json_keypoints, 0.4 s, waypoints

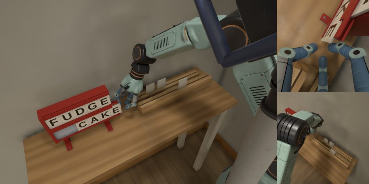R 404 394 102, -11 43 -90, 96 28 2, 24, tips 0 -20 146, 18 10 146, -17 10 146. Base. Camera -154 444 765, 67 -14 -73, -25 -97 -5
{"arm": {"points": [417.4, 342.9, 209.3, 383.1, 388.0, 101.3, 425.2, 400.4, 102.0], "thumb": [0.0, -20.3, 146.4], "index": [17.5, 9.7, 146.1], "middle": [-16.8, 9.8, 146.3]}, "base": [0.0, 0.0, 0.000]}

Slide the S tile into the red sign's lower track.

{"arm": {"points": [414.9, 312.6, 241.6, 407.2, 337.9, 122.5, 438.2, 367.0, 134.9], "thumb": [0.0, -20.4, 146.4], "index": [18.3, 10.3, 146.0], "middle": [-16.9, 9.7, 146.1]}, "base": [0.0, 0.1, 0.000]}
